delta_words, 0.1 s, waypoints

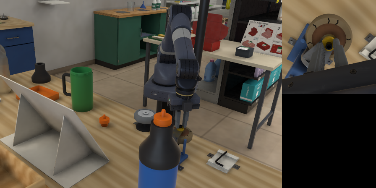R 179 525 931, 0 100 0, 97 0 23, 18. Base. Camera 1438, 2 40 92, 100 -5 0

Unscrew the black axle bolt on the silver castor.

R right 0 ccw 6 B500499500
